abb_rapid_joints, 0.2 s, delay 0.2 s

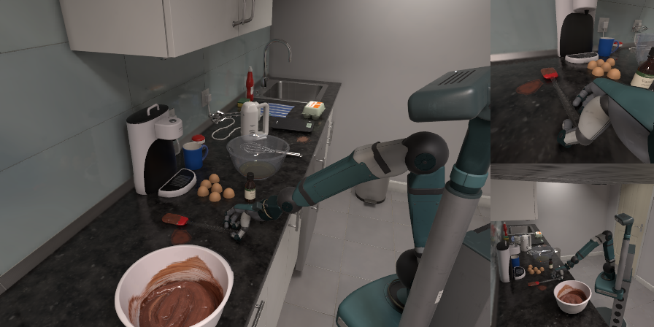R joints -43 5 125 -3 55, 433 396 -2, -3 65 -76, 100 4 0, 21, tips 17 22 107, 17 71 108, 6 43 74. Torso joints 441. Camera -326 700 675, 80 -38 -47, -43 -90 1
MoveAbsJ [-42.9,5.2,125.3,-3.1,54.8], vmax, fine, tool0;
g_MoveTo 20.6;
Set_thumb [17.2,21.6,106.6];
Set_index [16.9,70.9,107.6];
Set_middle [6.1,43.5,74.0];
Set_torso [441.2];

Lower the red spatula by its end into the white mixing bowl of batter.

MoveAbsJ [-42.6,5.5,124.7,-1.9,53.9], vmax, fine, tool0;
g_MoveTo 13.8;
Set_thumb [17.4,27.1,105.5];
Set_index [18.4,63.3,105.8];
Set_middle [6.1,43.5,71.0];
